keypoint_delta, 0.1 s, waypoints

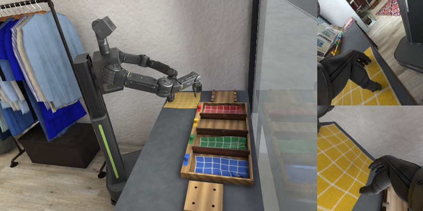R 166 792 1495, 0 100 0, 26 0 97, 58, tips 12 4 104, 17 74 106, 3 74 105, -11 75 103, -23 75 92. L -31 829 1544, -1 100 -1, 26 1 96, 67, tips 12 1 104, 18 -79 105, 4 -79 105, -10 -79 102, -23 -81 90. Base. Camera 844, -7 49 87, 99 15 0

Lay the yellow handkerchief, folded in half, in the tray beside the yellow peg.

R500500500501500505499500496t500500500i500500500m500500500r500500500l500502499 L499504500499499497503499505t500499500i500501500m500499500r500501500l500501501 B499500500
